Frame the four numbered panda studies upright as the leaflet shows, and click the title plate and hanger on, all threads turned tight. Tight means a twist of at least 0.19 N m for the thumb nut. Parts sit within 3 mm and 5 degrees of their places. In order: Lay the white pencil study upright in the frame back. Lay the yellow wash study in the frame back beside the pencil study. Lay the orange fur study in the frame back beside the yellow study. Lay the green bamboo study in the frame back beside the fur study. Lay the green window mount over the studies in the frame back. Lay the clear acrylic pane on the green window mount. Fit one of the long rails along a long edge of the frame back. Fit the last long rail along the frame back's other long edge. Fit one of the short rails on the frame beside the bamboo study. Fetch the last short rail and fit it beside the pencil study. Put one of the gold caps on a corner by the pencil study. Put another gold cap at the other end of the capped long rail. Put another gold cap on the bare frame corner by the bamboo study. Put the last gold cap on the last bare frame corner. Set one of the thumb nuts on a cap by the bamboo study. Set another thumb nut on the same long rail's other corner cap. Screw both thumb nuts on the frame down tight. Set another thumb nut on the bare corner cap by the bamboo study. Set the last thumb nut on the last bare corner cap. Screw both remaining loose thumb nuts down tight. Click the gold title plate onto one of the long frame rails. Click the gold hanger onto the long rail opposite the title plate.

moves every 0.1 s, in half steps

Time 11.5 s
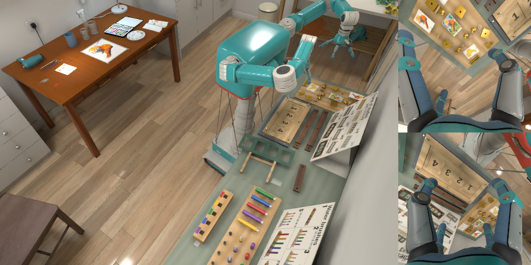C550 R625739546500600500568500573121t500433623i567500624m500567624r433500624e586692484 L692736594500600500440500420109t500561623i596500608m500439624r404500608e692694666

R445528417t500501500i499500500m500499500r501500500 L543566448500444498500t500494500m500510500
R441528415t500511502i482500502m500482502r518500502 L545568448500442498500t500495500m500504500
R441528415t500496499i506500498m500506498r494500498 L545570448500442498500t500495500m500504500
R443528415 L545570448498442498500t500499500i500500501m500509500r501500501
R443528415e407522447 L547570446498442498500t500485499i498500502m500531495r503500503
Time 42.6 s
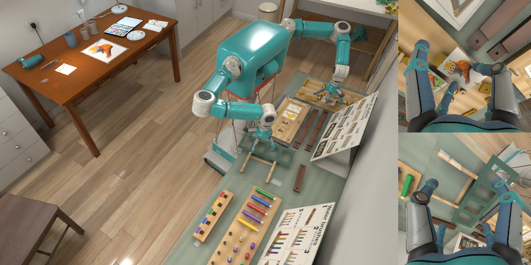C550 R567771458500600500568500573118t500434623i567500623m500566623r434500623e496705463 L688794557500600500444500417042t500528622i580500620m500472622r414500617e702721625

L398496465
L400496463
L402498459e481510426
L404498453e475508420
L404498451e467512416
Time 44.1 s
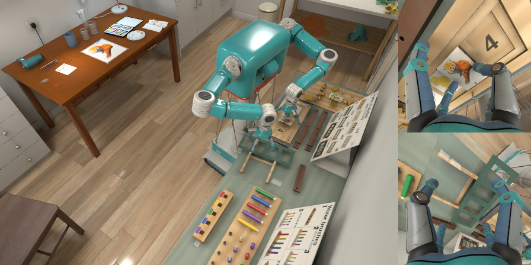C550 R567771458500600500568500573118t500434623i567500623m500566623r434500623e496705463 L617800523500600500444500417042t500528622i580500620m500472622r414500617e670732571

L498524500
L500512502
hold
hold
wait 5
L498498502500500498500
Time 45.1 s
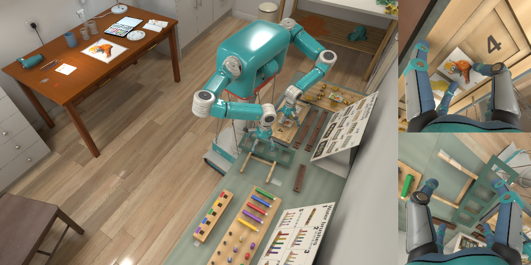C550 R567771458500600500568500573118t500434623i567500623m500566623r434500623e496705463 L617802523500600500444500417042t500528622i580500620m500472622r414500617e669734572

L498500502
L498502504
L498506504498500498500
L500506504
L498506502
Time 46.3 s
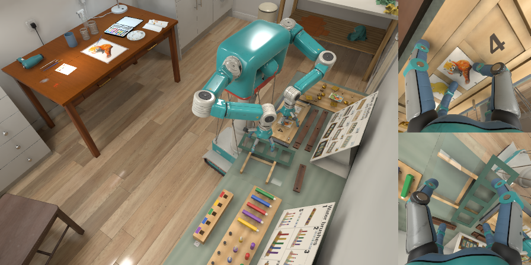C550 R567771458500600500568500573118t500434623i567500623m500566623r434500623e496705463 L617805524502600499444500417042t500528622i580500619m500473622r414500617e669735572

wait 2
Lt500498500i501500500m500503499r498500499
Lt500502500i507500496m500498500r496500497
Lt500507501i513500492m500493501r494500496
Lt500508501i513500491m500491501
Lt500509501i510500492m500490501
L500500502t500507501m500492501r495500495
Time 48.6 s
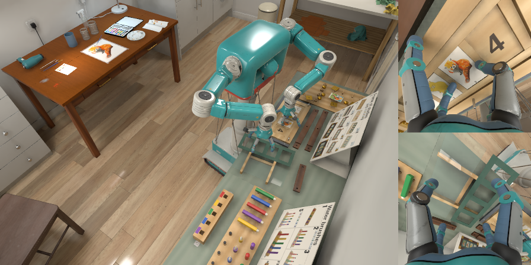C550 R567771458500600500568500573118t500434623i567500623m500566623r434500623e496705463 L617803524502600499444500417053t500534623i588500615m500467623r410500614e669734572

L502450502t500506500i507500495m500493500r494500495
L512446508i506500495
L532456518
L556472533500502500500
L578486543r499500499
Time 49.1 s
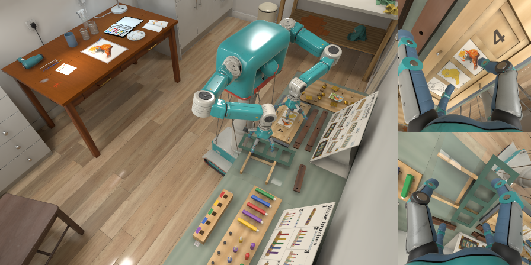C550 R567771457500600500568500573118t500434623i567500623m500566623r434500623e496705463 L624792527502600499444500417066t500540623i596500608m500461623r404500609e677727576

L590496551502502502500
L593498553
L591496553500504500500
L593496553500504500500
L594498551
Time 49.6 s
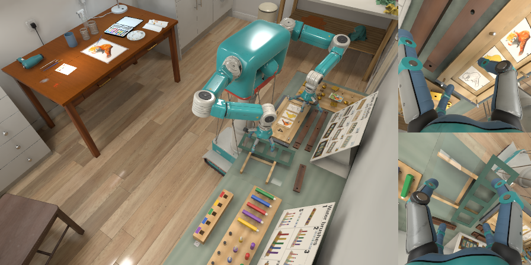C550 R567771458500600500568500573118t500434623i567500623m500566623r434500623e496705463 L650792541501600499441500419066t500540623i597500608m500461623r404500608e694724598

L594496551502502500500
L593496553
L592496551500502500500
L594496551500502500500
L594498551500502500500
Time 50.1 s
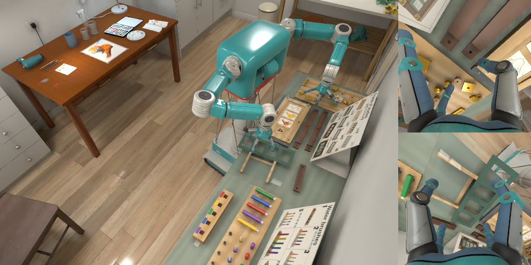C550 R567771458500600500568500573118t500434623i567500623m500566623r434500623e496705463 L673792554500600499440500420066t500540623i597500608m500461623r404500608e701720621

L594498551502504500500
L595496553
L592496551500502500500
L588496549e500482550
Re502496500 L574498541500502500500
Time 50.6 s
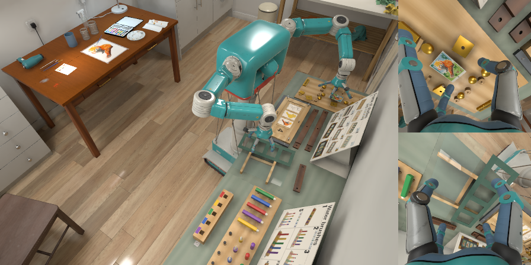C550 R567771458500600500568500573118t500434623i567500623m500566623r434500623e496706463 L700792568500600500438500421066t500540623i597500608m500461623r404500608e702717639

L548498526
L526500514
L508504508
L502500502
hold
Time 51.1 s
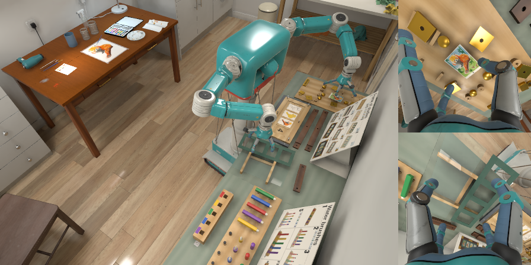C550 R567771458500600500568500573118t500434623i567500623m500566623r434500623e496705463 L709792573500600500437500422066t500540623i597500608m500461623r404500608e702716642

L498498500
hold
L498498500
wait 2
L500506502
L500518502
L502532502
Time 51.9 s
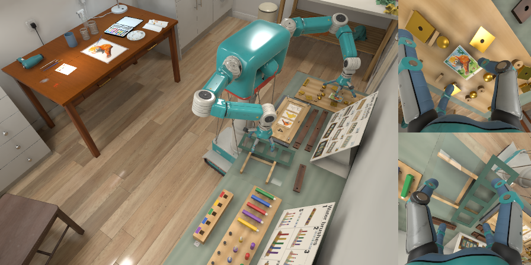C550 R567771458500600500568500573118t500434623i567500623m500566623r434500623e496705463 L709795573500600500437500422066t500540623i597500608m500461623r404500608e702717641

L502540502
L500538502
L500528500500502498500
L500516500
L498508500
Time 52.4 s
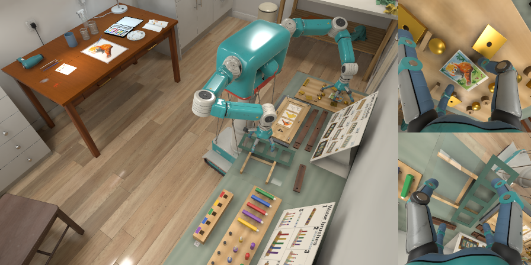C550 R567771458500600500568500573118t500434623i567500623m500566623r434500623e496705463 L710803573500600500437500422066t500540623i597500608m500461623r404500608e702722639

hold
L500498502
Lt500496500m500504500
Lt500495500
Lt500495500m500505500
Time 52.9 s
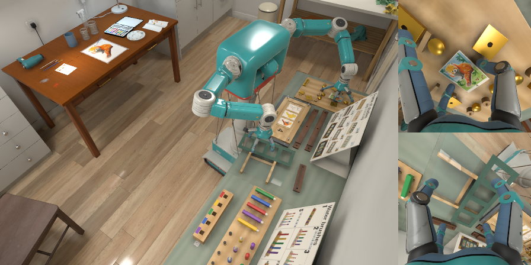C550 R567771458500600500568500573118t500434623i567500623m500566623r434500623e496705463 L710804573501600500437500422059t500536623i597500608m500463623r404500608e702722639

Lt500495500m500504500
Lt500495500m500504500
Lt500495500m500504500
Lt500499500m500501500
Lt500497499i498500501m500505499r501500501
Lt500494498i495500504m500509498r505500504
Li495500504
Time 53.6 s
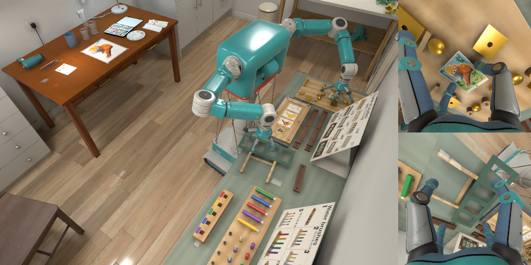C550 R567771458500600500568500573118t500434623i567500623m500566623r434500623e496705463 L710804573501600500437500422050t500531623i594500610m500468623r405500609e702722639

Lt500494498i495500504m500508498r505500504
Lt500494499i495500504r505500504
Li495500504m500506499r505500504
Li494500504r506500504
Li494500504r506500504
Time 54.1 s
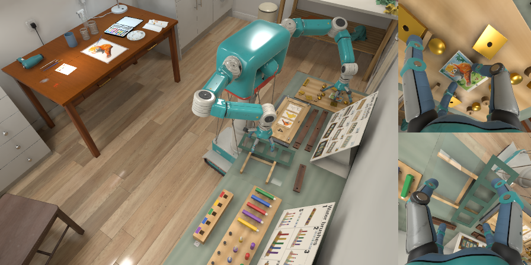C550 R567771458500600500568500573118t500434623i567500623m500566623r434500623e496705463 L710804573501600500437500422042t500526622i587500615m500470622r413500616e702722640

L498500502i494500503r505500503
L498496502i494500503r505500503
L498490500
L498476500
L498462498
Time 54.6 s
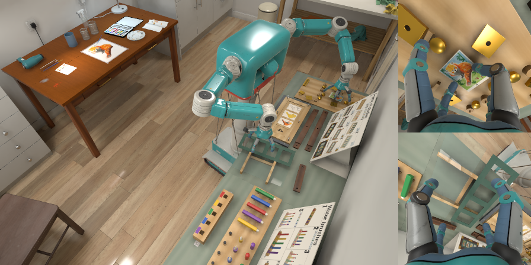C550 R567771458500600500568500573118t500434623i567500623m500566623r434500623e496705463 L710802573500600500437500422042t500527623i580500619m500471622r419500619e702720640

L486458492
L468460484500498500500
L444472467
L424488453500498500500
L413496445
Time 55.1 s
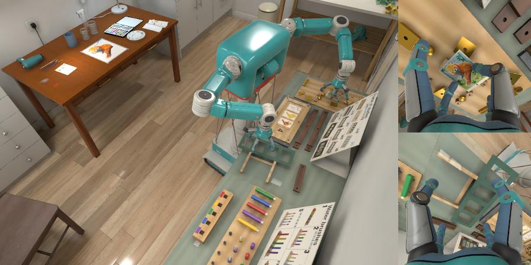C550 R567771458500600500568500573118t500434623i567500623m500566623r434500623e496705463 L701794567501600500438500422042t500527623i580500619m500472622r419500620e702718635

L409498445500498500500
L409498445500496502500
L409496445
L411496445500498500500
L409498445
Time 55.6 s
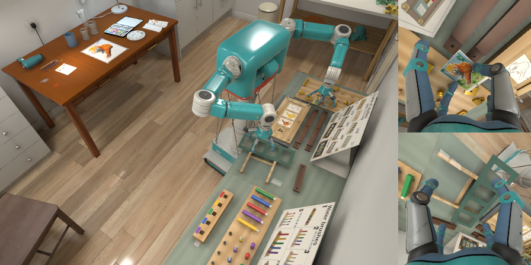C550 R567771458500600500568500573118t500434623i567500623m500566623r434500623e496705463 L673794550500600500440500420042t500527623i580500619m500472622r419500620e700722616

L409498445500498500500
L411498445498496500500
L409498445
L409498443500498500500e455506416
L411498443500498500500
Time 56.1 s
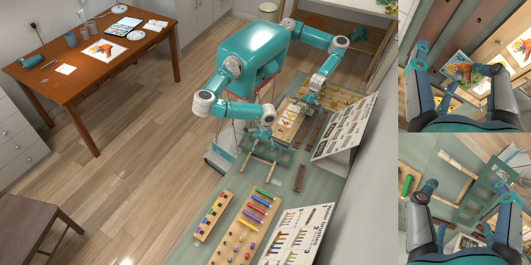C550 R567771458500600500568500573118t500434623i567500623m500566623r434500623e496705463 L651794537500600500441500419042t500527623i580500619m500472622r419500620e690726593

L411496443
L413496443498498500500
L413496441
L413498439500498500500
L415498439
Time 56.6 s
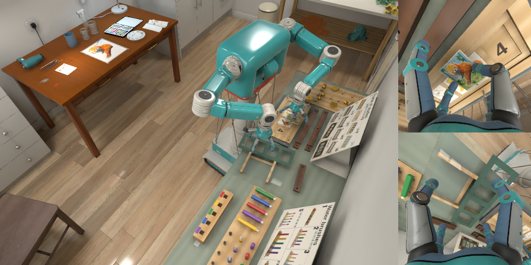C550 R567771458500600500568500573118t500434623i567500623m500566623r434500623e496705463 L624794519500600500443500418042t500527623i580500619m500472622r419500620e672728572

L421502445
L430508453498498498500
L452522470
L476534486498500500500
L492534496
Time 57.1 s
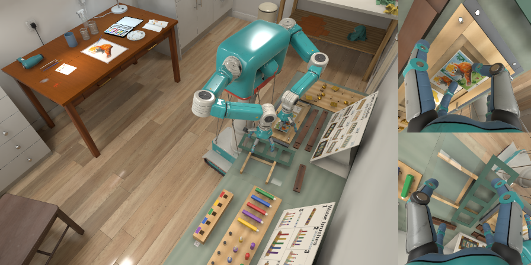C550 R567771458500600500568500573118t500434623i567500623m500566623r434500623e496705463 L608799508501600500444501417042t500527623i580500619m500472622r419500620e654732563

L498524500
hold
hold
hold
L500498500
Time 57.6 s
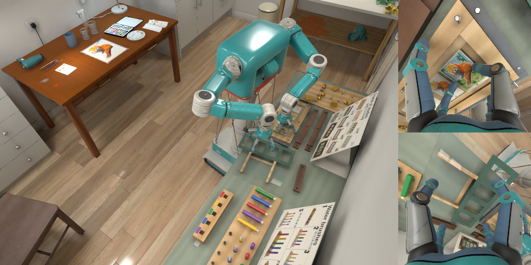C550 R567771458500600500568500573118t500434623i567500623m500566623r434500623e496705463 L608802508501600500444500417042t500527623i580500619m500472622r419500620e653733563

hold
hold
L498498502
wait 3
L498498502
L496500502498500498500
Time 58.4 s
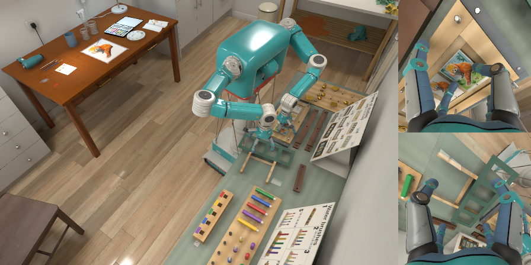C550 R567771458500600500568500573118t500434623i567500623m500566623r434500623e496705463 L608803508501600500444500417042t500527623i580500619m500472622r419500620e653734563

L496504502
L498504502498500498500
L498504502
L498502502
L500502500
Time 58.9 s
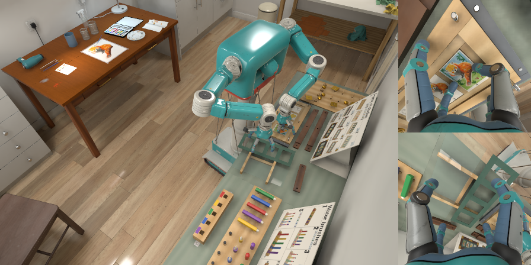C550 R567771458500600500568500573118t500434623i567500623m500566623r434500623e496705463 L608804508502600499444500417042t500527623i580500619m500472622r419500620e653734563

hold
hold
hold
Lt500498499i501500500m500504499
Lt500502500i506500497m500500499r496500498
Lt500507501i514500491m500495501r493500495
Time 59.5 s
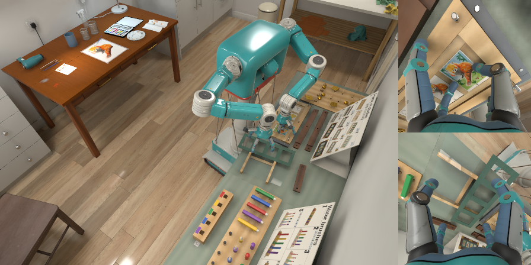C550 R567771458500600500568500573118t500434623i567500623m500566623r434500623e496705463 L608804508502600499444500417043t500528623i583500618m500472622r416500618e653734563

Lt500509501i513500491m500492501r493500495
Li511500492r489500492
Lt500505500m500494501r491500493
Lt500503500r494500495
Lm500496501r498500498
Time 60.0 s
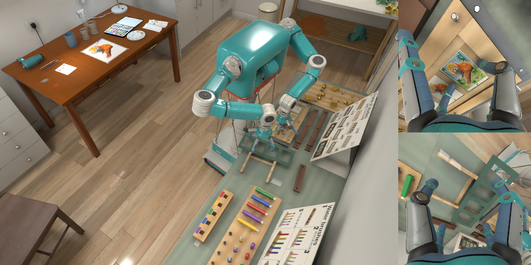C550 R567771458500600500568500573118t500434623i567500623m500566623r434500623e496705463 L608804508502600499444500417058t500537623i597500608m500465623r406500611e653734563

Lt500499500r497500497
Lt500499500m500496501
Lm500496500
hold
Lm500496500
Ri501500500m500501500r499500500
Rt500498500i508500498m500502500r492500498
Rt500496500i519500493m500504500r481500493
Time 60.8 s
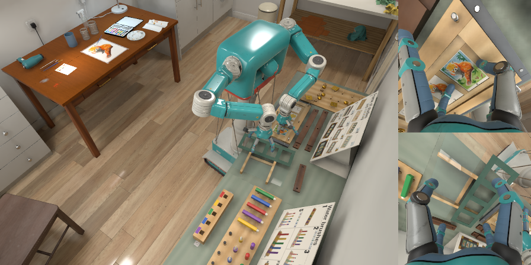C550 R567771458500600500568500573120t500433623i569500623m500567623r431500623e496705463 L608804508502600499444500417061t500536623i597500608m500462623r406500611e653734563

Rt500495500i522500490m500505500r479500491 Lm500499501
Rt500496500i519500489m500505500r481500489
Ri513500491r487500491
Rt500499500 Lm500500501
Ri504500497r496500496
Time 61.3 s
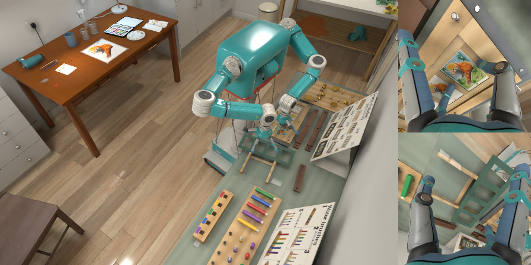C550 R567771458500600500568500573126t500428623i595500609m500573623r405500610e496705463 L608804508502600499444500417060t500536623i597500608m500463623r406500611e653734563

hold
Rt500505500m500495500r499500499 L498494502t500502500m500498500
L498484502
R502502504500498500500m500496500 L500468500m500499500
R510514514500494500500t500503501m500495502 L500450502m500501500
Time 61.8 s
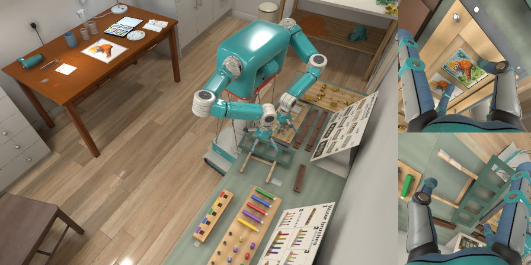C550 R568772458500600500567500574122t500432624i596500608m500568623r403500608e496705463 L608801508502600499444500417063t500538623i597500608m500461624r406500611e654732562

R524534526500488500500t500516503i498500502m500475504r504500503 L510444512498502500500t500495500m500506500r498500498
R536554538500480500500t500502501i499500500m500495501r500500501 L530452528500504500500
R544564546502474500500t500513501i498500502m500478501r503500502 L550464548502508500500t500495500m500506500
R544564546500474498500t500492497i502500498m500512496r498500498 L563474565502510502500t500499500m500503499
R536554538500480498500 L571478575502510502500t500495499i498500501m500508498r498500499
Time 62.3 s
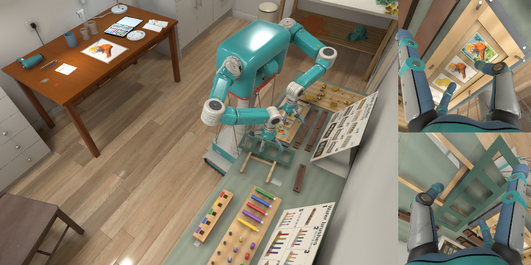C550 R577786468500600501552499585094t500443626i594500611m500551626r406500610e507715457 L618790518502600498440500420052t500533623i597500608m500468623r407500611e668725569

R520534524500488500500i503500497r498500499 L573480577502510500500t500499500i499500500m500502500r497500497
R508516512500494500500t500497499 L575480579502510500500t500495499i499500501m500506499r499500499
R502506506 L573482577502512500500t500499500i502500499m500501500r498500498
R500502502i503500497m500501500 L573482577502512500500m500499500
L573480575502510500500
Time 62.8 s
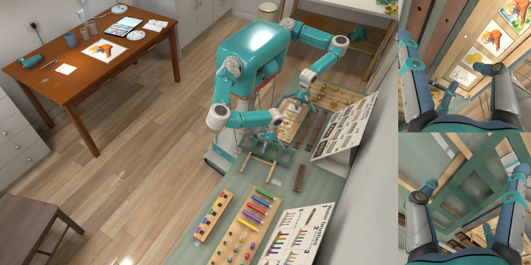C550 R580792471500600501547499588118t500434623i594500610m500566623r404500609e511720456 L637786536501600498432500426043t500529623i596500608m500473622r405500609e689721590

R498498500 L575480575502510500500
L575480577500510500500
L573480577500510500500
L575480577502512500500
L573480575502512500500
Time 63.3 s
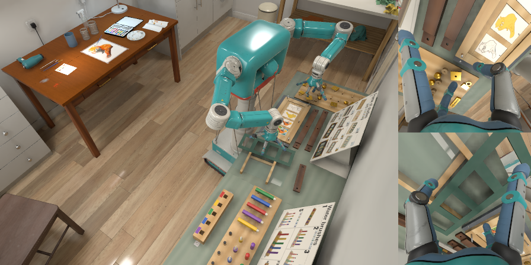C550 R580792471500600501547499588119t500434623i594500610m500566623r404500609e511720456 L660780559501600499424500435045t500529623i596500609m500471623r404500608e701715619

L573480575502510500500
L573480575502510500500
L575482575502510500500
L575482575500510500500
L575480575500512500500
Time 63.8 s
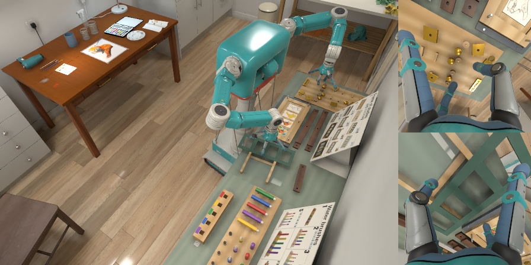C550 R580792471500600501547499588119t500434623i594500610m500566623r404500609e511720456 L681776580501600499418500442045t500529623i596500609m500471623r404500608e700708649

L573480575502512500500
L573480575502510500500
L565482565500510500500
L548488548500508500500
L530492530
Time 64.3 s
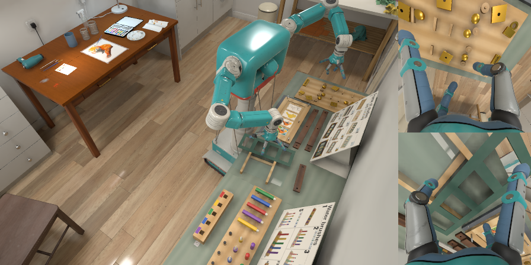C550 R580792471500600501547499588119t500434623i594500610m500566623r404500609e511720456 L699772598500600499413500450045t500529623i596500609m500471623r404500608e692703669

L512494512
L502496502
hold
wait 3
R498496502
hold
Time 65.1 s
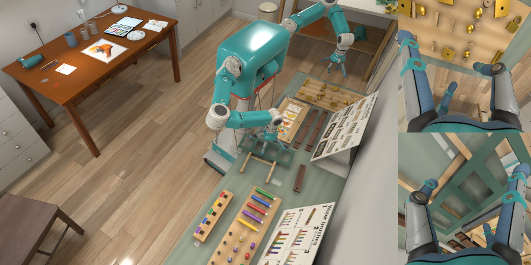C550 R580792471500600501547499588119t500434623i594500610m500566623r404500609e511720456 L701771599500600500413500451045t500529623i596500609m500471623r404500608e692702670

hold
hold
R502506502
R504514504
R504526506500498498500
R504536506
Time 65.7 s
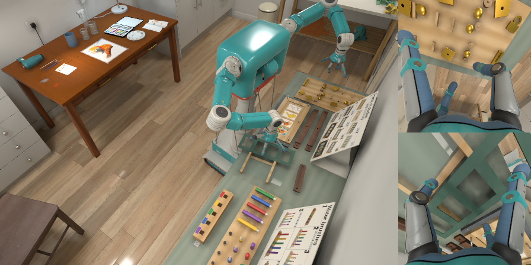C550 R581796472501600501547499588119t500434623i594500610m500566623r404500609e512722456 L701771599500600500413500451045t500529623i596500609m500471623r404500608e692702670

R502534506
R500526504e510512500 L500498502
R500516502e508506500
R500506500e504504500
R498502500e500502500
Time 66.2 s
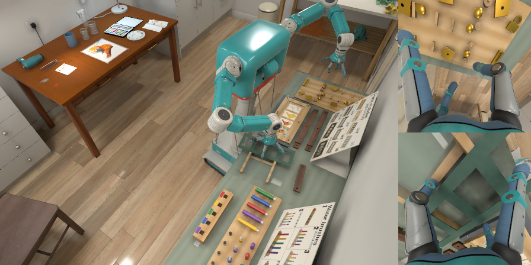C550 R581802472501600501546499589119t500434623i594500610m500566623r404500609e514725456 L701771599500600500413500451045t500529623i596500609m500471623r404500608e692702670

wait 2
Rt500505500i502500498m500495500
Rt500510500m500491500
Rt500505501i501500499m500493502
Rt500507501i499500500m500488502r502500502
Rt500505501i498500501m500492502r504500503
